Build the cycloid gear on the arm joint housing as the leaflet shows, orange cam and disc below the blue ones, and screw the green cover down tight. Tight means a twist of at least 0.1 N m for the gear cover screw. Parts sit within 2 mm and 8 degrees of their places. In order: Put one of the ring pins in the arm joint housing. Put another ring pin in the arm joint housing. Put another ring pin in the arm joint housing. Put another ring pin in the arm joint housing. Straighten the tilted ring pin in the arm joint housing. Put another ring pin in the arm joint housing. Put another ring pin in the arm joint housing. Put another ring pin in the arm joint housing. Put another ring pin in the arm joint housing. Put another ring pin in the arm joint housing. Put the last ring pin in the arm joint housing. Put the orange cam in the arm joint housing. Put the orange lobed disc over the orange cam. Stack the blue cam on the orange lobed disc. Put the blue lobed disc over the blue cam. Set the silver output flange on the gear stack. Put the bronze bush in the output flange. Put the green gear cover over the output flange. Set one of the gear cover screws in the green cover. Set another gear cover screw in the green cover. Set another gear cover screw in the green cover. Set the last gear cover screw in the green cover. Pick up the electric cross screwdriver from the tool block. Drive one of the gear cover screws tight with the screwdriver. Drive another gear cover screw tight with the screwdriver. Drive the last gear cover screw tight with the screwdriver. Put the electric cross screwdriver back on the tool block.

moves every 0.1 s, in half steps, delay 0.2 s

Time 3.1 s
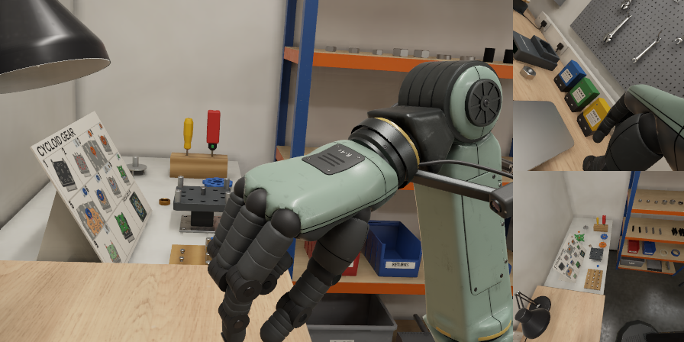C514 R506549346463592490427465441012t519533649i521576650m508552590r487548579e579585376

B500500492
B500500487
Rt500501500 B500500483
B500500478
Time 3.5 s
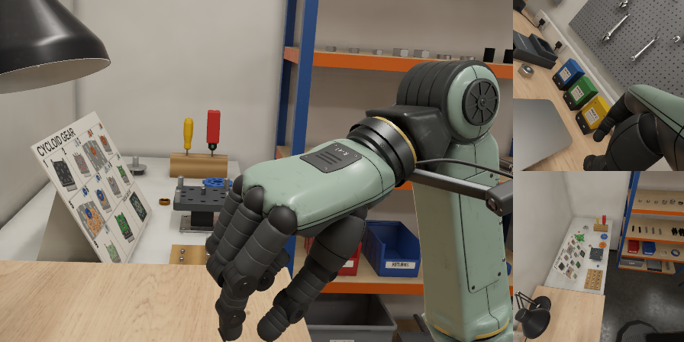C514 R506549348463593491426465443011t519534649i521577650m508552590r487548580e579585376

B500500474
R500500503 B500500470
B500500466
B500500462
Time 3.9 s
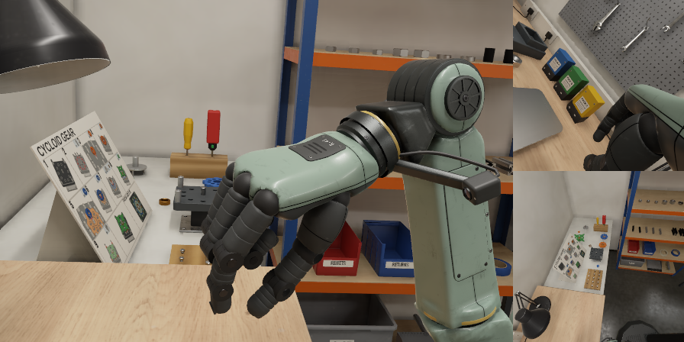C514 R503549358463593493422465448010t519535649i521577650m508552590r487548580e578585381

B500500459
B500500455
B500500451
B500500448
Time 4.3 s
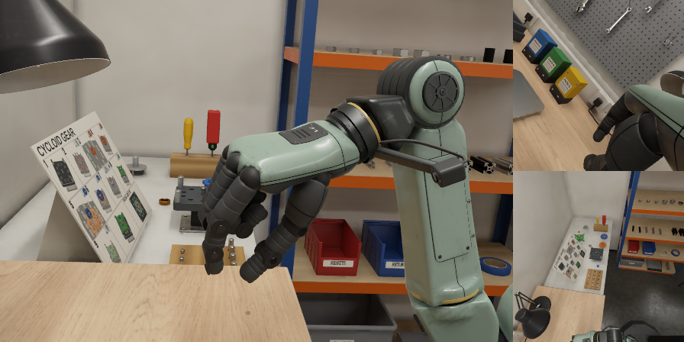C514 R501549376462593498416465458010t519535649i521577650m508552590r487548580e578585389

B500500446
B500500443
B500500440
B500500438
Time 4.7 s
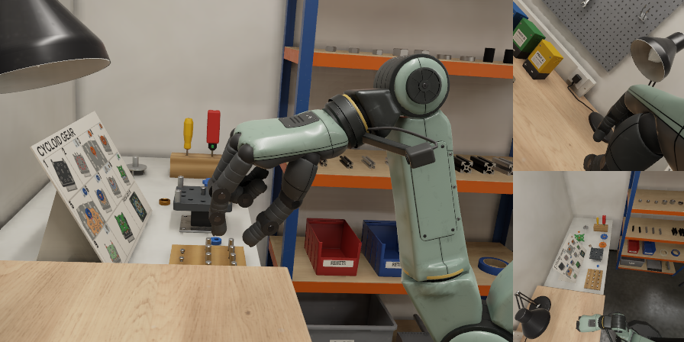C514 R501549401462593504411465472010t519535649i521577650m508552590r487548580e579585400

B500500437
B500500435
B500500433
R500500503 B500500431
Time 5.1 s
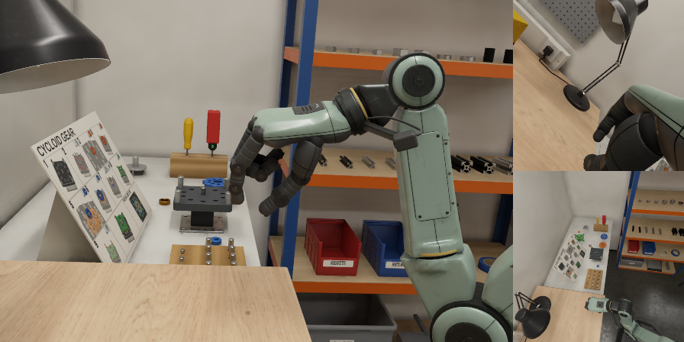C514 R506549429464593511407465490010t519535649i521577650m508552590r487548580e582585413

B500500431
B500500431
B500500430
B500500430
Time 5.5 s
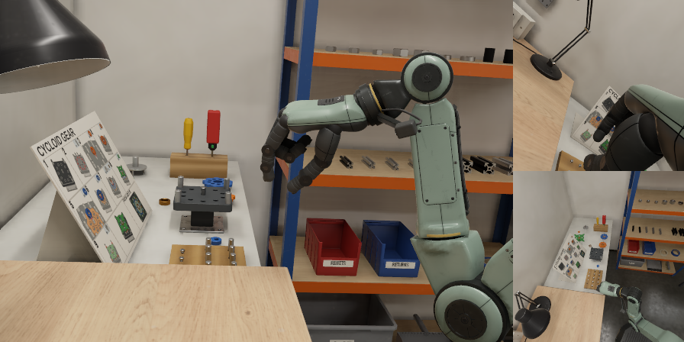C514 R518549458467593519407465510010t519535649i521577650m508552590r487548580e589585427

B500500430
B500500431
B500500432
B500500434
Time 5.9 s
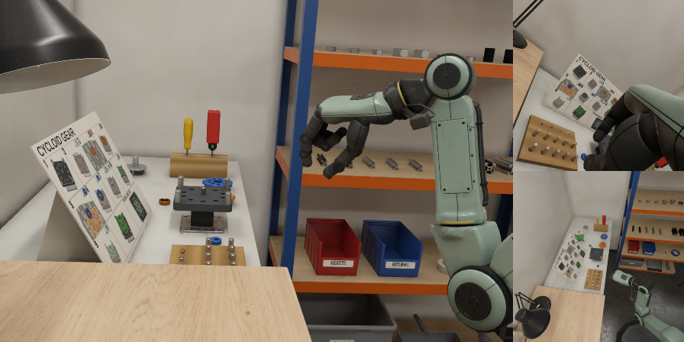C514 R536549485472593525411465530010t519535649i521577650m508552590r487548580e599585439

B500500435
B500500436
B500500438
B500500440
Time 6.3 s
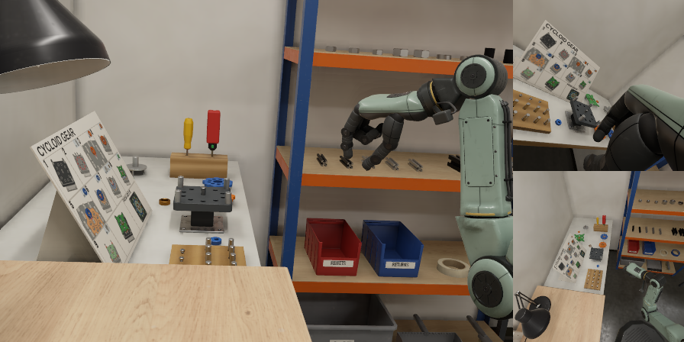C514 R559549506478593531419465547010t519535649i521577650m508552590r487548580e611585448

R498498499 B500500443
B500500446
B500500449
B500500452
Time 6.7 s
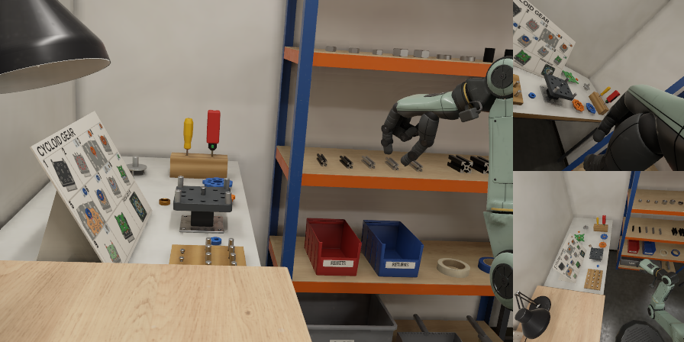C514 R581549520484593534429465561010t519535649i521577650m508552590r487548580e622585454

B500500455
B500500459
R498500499 B500500463
B500500466
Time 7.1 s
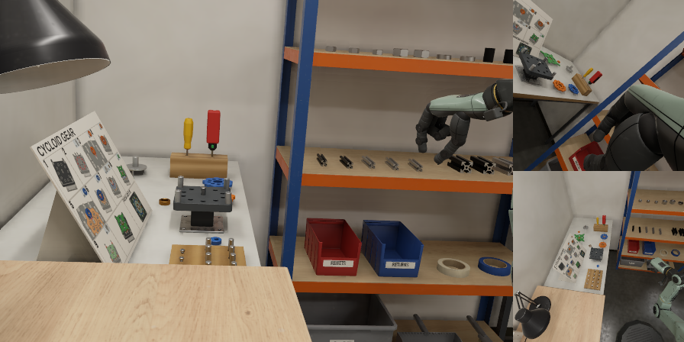C514 R601549528489593536439465571010t519535649i521577650m508552590r487548580e632585457

B500500470
B500500474
B500500479
B500500483
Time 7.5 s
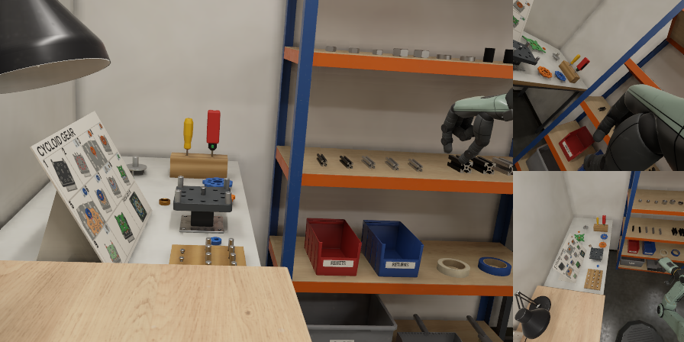C514 R616549532493593537447465577010t519535649i521577650m508552590r487548580e640585458

R498500499 B500500488
B500500492
hold
B504500499
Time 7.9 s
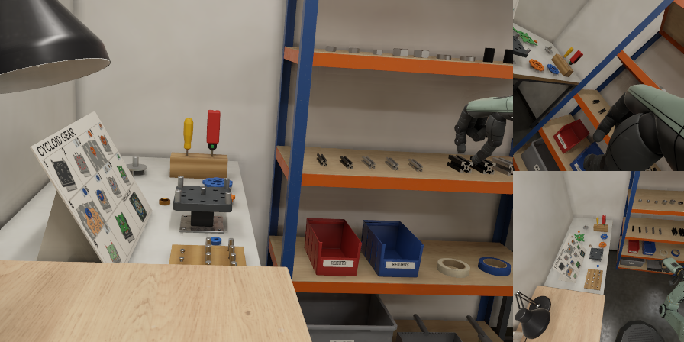C514 R622549533494593538450465579010t519535649i521577650m508552590r487548580e644585458

B512500500
R498502503 B521500501
B530500501
B539500500
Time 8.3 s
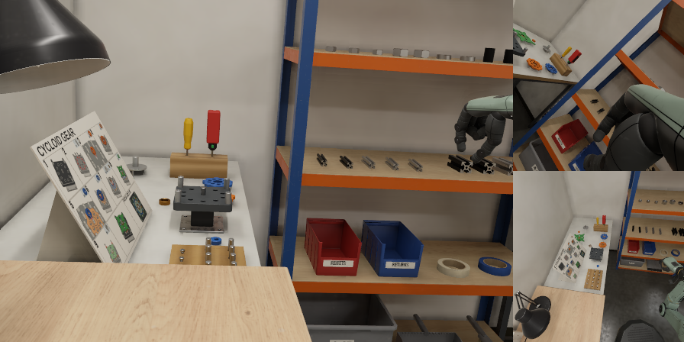C514 R622548536494592538451464579010t519535649i521577650m508552590r487548580e643585461

B546500500
B551500500
B555500500
B558500500
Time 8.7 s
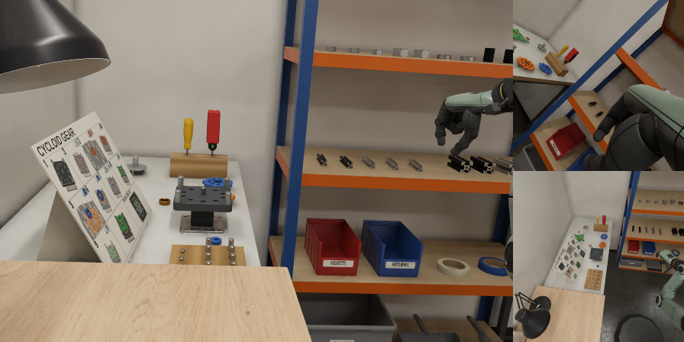C514 R616549554494592538451465579010t519535649i521577650m508552590r487548580e638585476

B559500500
B558500500
B556500500
B551500500
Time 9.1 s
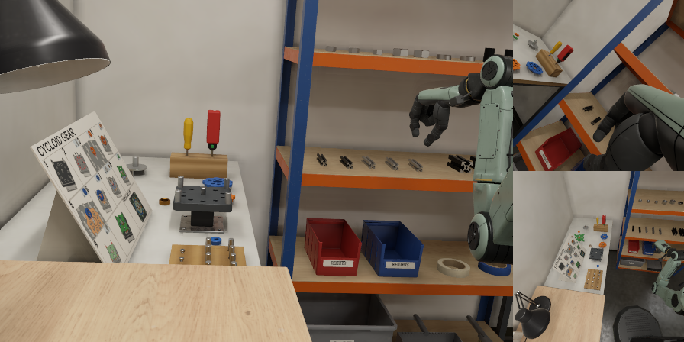C514 R608549579495593538451465580010t519535649i521577650m508552590r487548580e630585500

B545500500
B538500500
B530500500
B522500500
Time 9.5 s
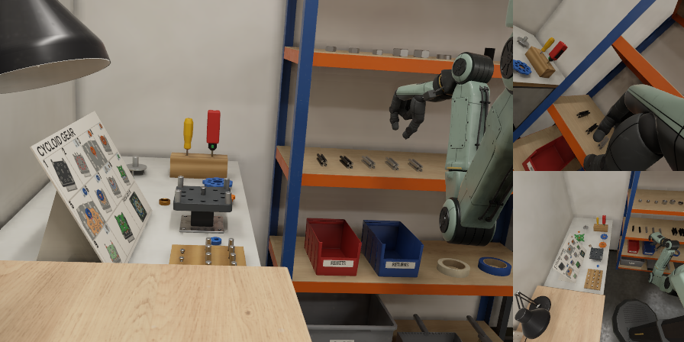C514 R601549600495593537451465580010t519535649i521577650m508552590r487548580e622585522

B512500500
hold
hold
R486504489 B500500500
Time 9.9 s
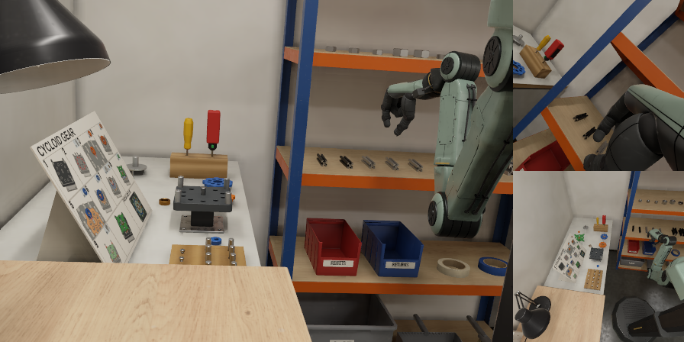C514 R598549607495593537451465580010t519535649i521577650m508552590r487548580e619585532

R465514483500498500500
R443522473498496499500
R427528460496492499500
R420530453493488499500
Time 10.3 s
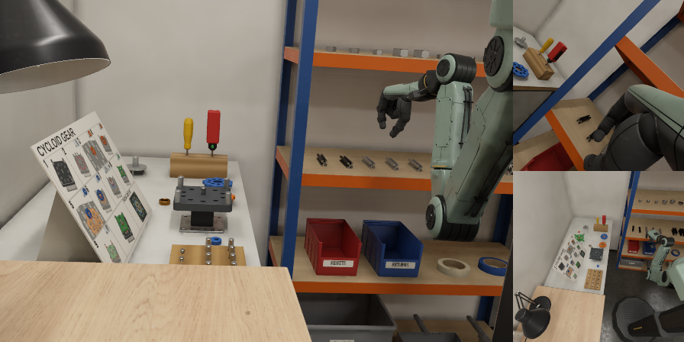C514 R593551604494593537450465579010t519535649i521577650m508552590r487548580e617587529

R419532451493484499500
R417532453491482498500
R419532451490480497500
R420532450490478497500
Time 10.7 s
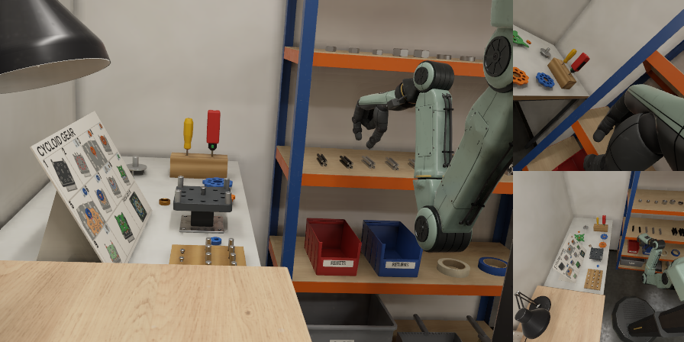C514 R575558594492594532442469575010t519535649i521577650m508552590r487548580e609590521

R421532448491478498500
R422532447491480498500
R424532445491480498500
R424532445491480498500
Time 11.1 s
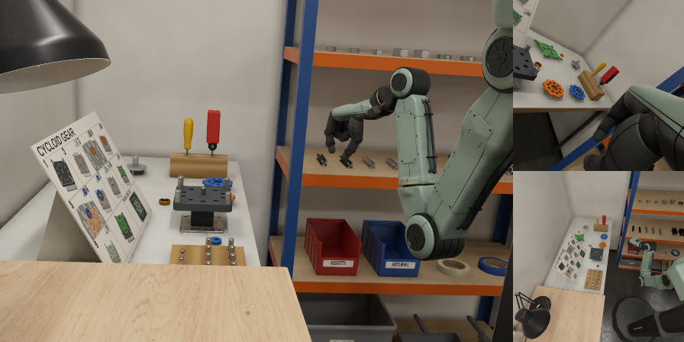C514 R557565582490597524430476567010t519535649i521577650m508552590r487548580e603592515

R425532444490480497500
R426532442491480495500
R427532440492480497500
R429532439492480497500
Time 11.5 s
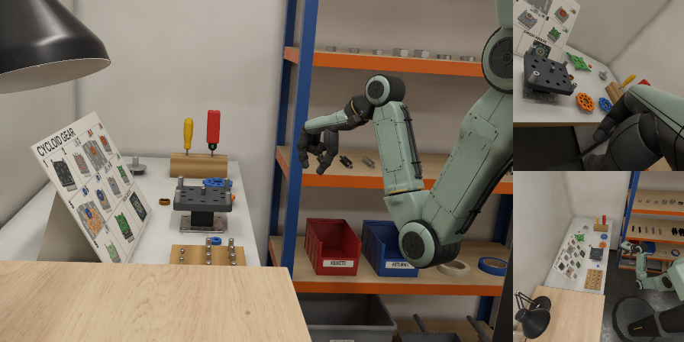C514 R540573569491598516420483557010t519535649i521577650m508552590r487548580e599593509

R430532437491478495500
R430532437491478495500
R430532437492480497500
R431530433492480497500
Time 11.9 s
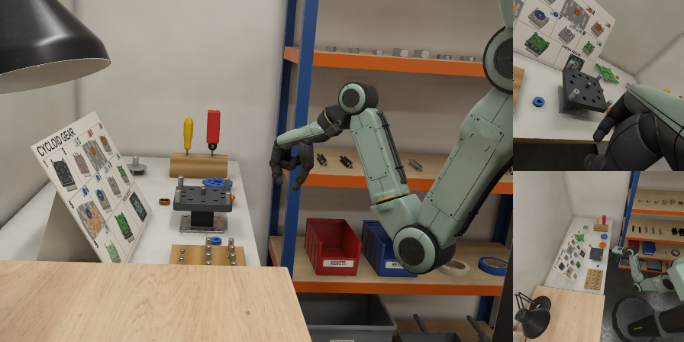C514 R524580555493599509411490545010t519535649i521577650m508552590r487548580e595594504

R432530431494480495500
R433532432494482495500
R435532431494484495500
R438530431494486498500
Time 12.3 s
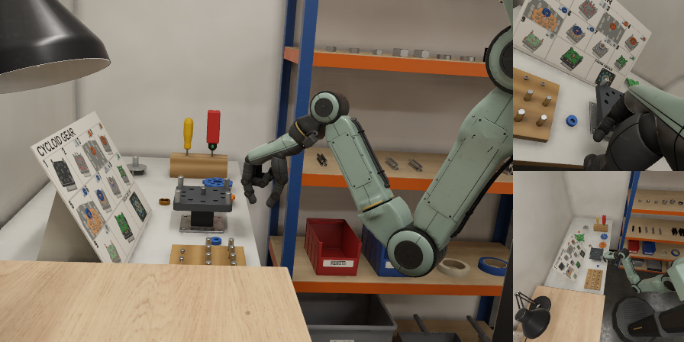C514 R509587540497600503405496531010t519535649i521577650m508552590r487548580e590593500

R442528434496490499500
R456522450
R469516465
R485508483
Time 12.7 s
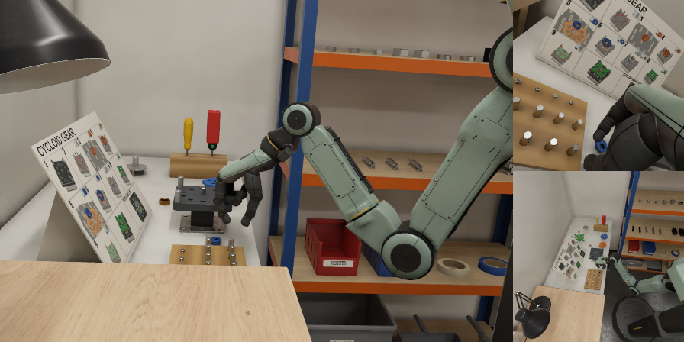C514 R496594525501600500403500522010t519535649i521577650m508552590r487548580e585593496

R497502495
hold
hold
R506508505500498500500
R512520507
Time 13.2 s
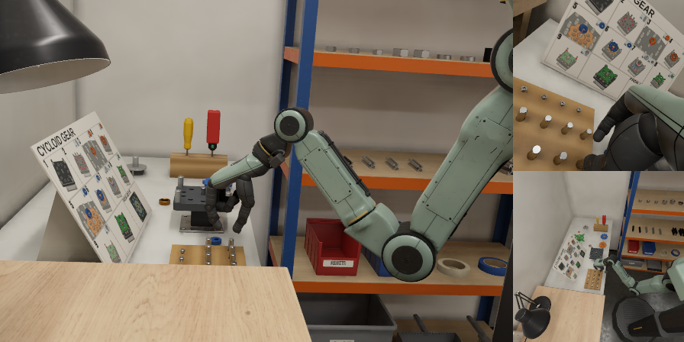C514 R493596521500600500403500522010t519535649i521577650m508552590r487548580e585593494

R511528506
R506530505
R503528502
R502524501
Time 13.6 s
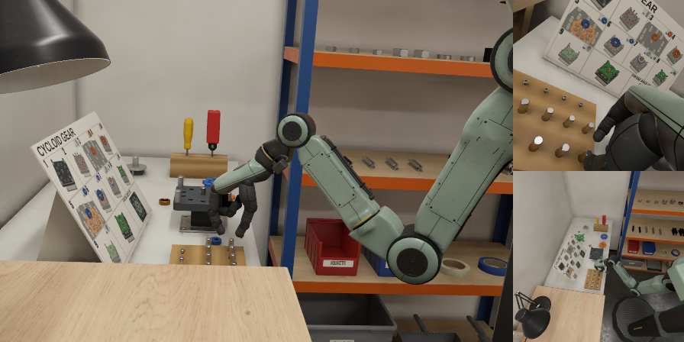C514 R494599522500600500402500522010t519535649i521577650m508552590r487548580e588594493

R500514500
hold
hold
hold
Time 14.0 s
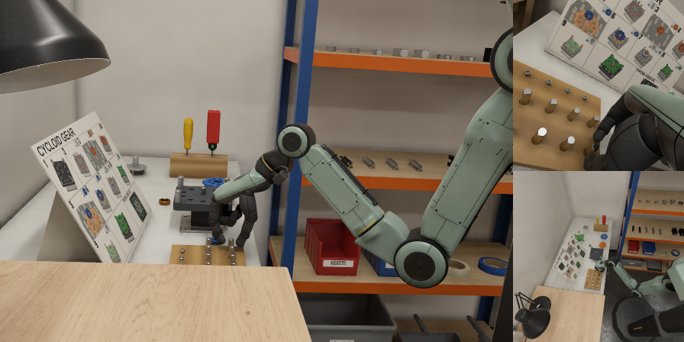C514 R495604523500600500402500522010t519535649i521577650m508552590r487548580e591595492

Rt500503500i499499500
Rt500504500i500497500
Rt500504500
Rt500504500i500497500
Rt500504500i500497500
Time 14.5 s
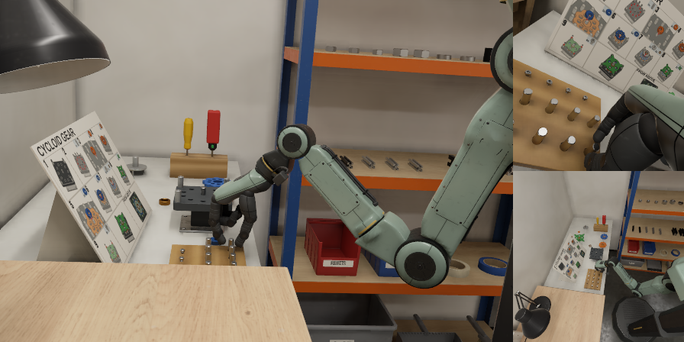C514 R495604522500600500402500522007t520538649i521575650m508552590r487548580e591595492

Rt500504500
Rt500504500i500497500
Rt500504500i501497500
Rt500500499i500501500
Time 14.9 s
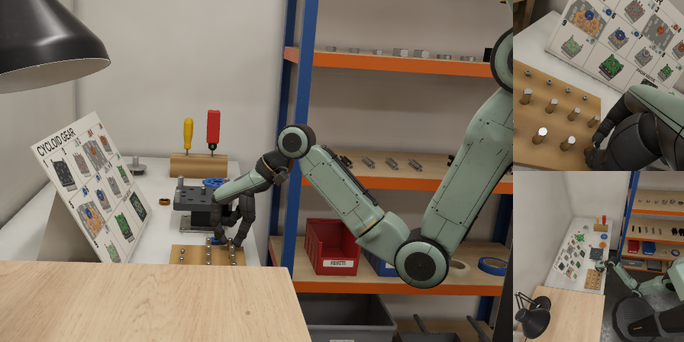C514 R495604522500600500402500522001t520543649i521572650m508552590r487548580e591595492

Rt500505498i500496498m500500499r500500499
Rt501510497i501491497m500499496r500500496
Rt501513496i502487496
R503492500m500500496r500500496
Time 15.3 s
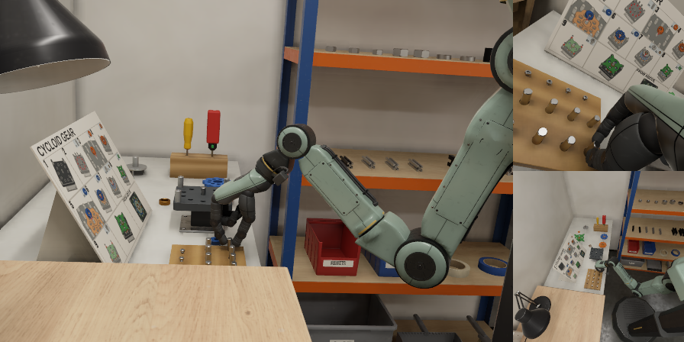C514 R495604522500600500402500522000t520544648i521571649m508552589r487548579e591595492

R501480498m500500496r500500497
R498464503m500500496r500500497
R497450508500498500500m500500496r500501497
R490440520500494500500m500500496r500501497
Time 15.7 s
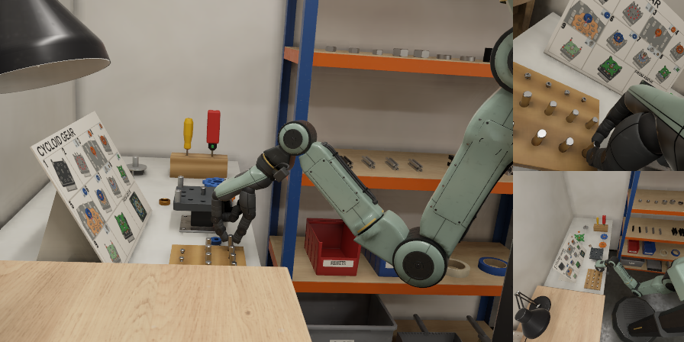C514 R495602522500600500402500522000t519545648i521570649m508552584r487548574e590595492

R478432538500488500500
R468432557498484499500t502512496m500500496r500501497
R461440569498482499500
R458450576500482500500
